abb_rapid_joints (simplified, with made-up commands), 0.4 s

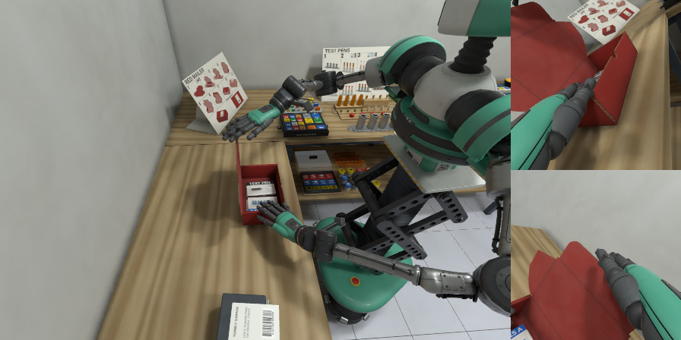R joints 60 38 -53 108 40 -58 35, 575 -33 239, 29 23 -93, 84 41 37, 29, tips 55 104 74, 27 144 97, 4 153 102, -18 145 97, -40 123 85. L joints 45 58 -67 95 110 -23 -55, 496 144 11, 18 -30 -94, -53 78 -35, 29, tips 56 -105 73, 27 -143 97, 5 -153 102, -18 -147 95, -39 -120 88. Torso joints 282. Base. Camera 611 577 713, -5 -72 -69, -100 7 -1
T_ROB_R: MoveAbsJ [60.1,37.6,-52.8,107.7,40.1,-57.5,35.1], v10, fine, tool0;
T_ROB_R: g_MoveTo 28.9;
T_ROB_R: Set_thumb [55.0,104.4,74.0];
T_ROB_R: Set_index [26.6,143.7,96.7];
T_ROB_R: Set_middle [4.0,153.1,102.0];
T_ROB_R: Set_ring [-17.8,145.4,97.3];
T_ROB_R: Set_little [-39.9,122.6,84.7];
T_ROB_L: MoveAbsJ [44.9,57.9,-67.4,95.5,109.6,-23.2,-54.8], v10, fine, tool0;
T_ROB_L: g_MoveTo 28.7;
T_ROB_L: Set_thumb [56.0,-104.7,72.8];
T_ROB_L: Set_index [26.7,-143.4,96.8];
T_ROB_L: Set_middle [4.5,-153.4,101.8];
T_ROB_L: Set_ring [-17.8,-146.9,94.6];
T_ROB_L: Set_little [-39.3,-120.4,88.5];
Set_torso [281.6];
Set_base [0.0,0.0,0.0];

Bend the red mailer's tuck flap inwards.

T_ROB_R: MoveAbsJ [60.4,37.3,-52.9,107.2,40.2,-57.6,35.0], v10, fine, tool0;
T_ROB_R: Set_thumb [55.1,104.5,73.9];
T_ROB_R: Set_index [27.2,143.7,97.1];
T_ROB_R: Set_middle [4.1,152.9,102.7];
T_ROB_R: Set_little [-39.8,122.2,85.2];
T_ROB_L: MoveAbsJ [39.8,55.8,-60.9,94.5,101.4,-27.0,-50.3], v80, fine, tool0;
T_ROB_L: g_MoveTo 32.0;
T_ROB_L: Set_thumb [54.7,-101.3,79.5];
T_ROB_L: Set_index [26.8,-143.1,97.0];
T_ROB_L: Set_middle [4.6,-152.7,102.4];
T_ROB_L: Set_ring [-17.8,-137.9,104.6];
T_ROB_L: Set_little [-39.8,-122.5,85.6];
Set_base [-0.2,0.0,0.0];
